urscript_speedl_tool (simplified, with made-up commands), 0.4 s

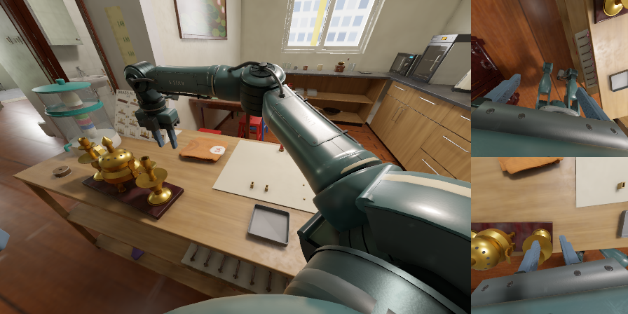R -229 277 456, 1 100 10, 98 1 -19, 39. L -299 163 44, 0 100 0, 80 0 60, 110. Base. Head -37 36. Camera 518, 0 59 81, 100 0 0

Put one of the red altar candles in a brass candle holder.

right: speedl(in_tool([0.178, 0.196, 0.072, -0.03, 0.31, 0.21]), a=5)
right: rq_move(164)
left: speedl(in_tool([0.000, 0.000, 0.000, 0.00, 0.00, 0.00]), a=5)
left: rq_move(0)
set_base([0.000, 0.000, 0.000])
set_head([0.00, 0.00])
